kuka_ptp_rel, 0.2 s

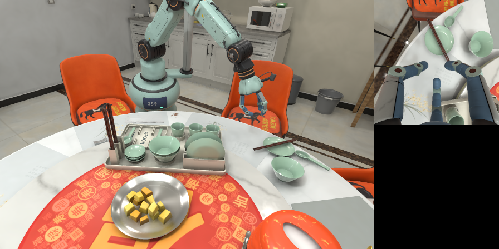R joints -37 32 86 7 29 73, 485 429 158, 24 37 -90, 74 -66 -8, 40, tips 0 -28 146, 24 14 147, -24 14 147. Torso joints 205. Base. Camera 1200 28 569, -83 12 -54, 13 99 2

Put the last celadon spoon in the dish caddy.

PTP_REL {A1 -2.75, A2 4.30, A3 -7.82, A4 -2.48, A5 8.96, A6 2.16}
GRIP(40.6)
